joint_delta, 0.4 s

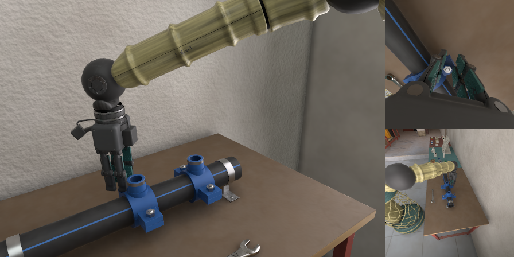R joints 109 14 58 79 115 68 6, 849 36 99, 0 0 -100, 75 -66 0, 24. Torso joints 601. Camera 250 182 453, 80 -46 -37, -51 -86 -4

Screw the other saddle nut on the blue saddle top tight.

R473519548518457526096485
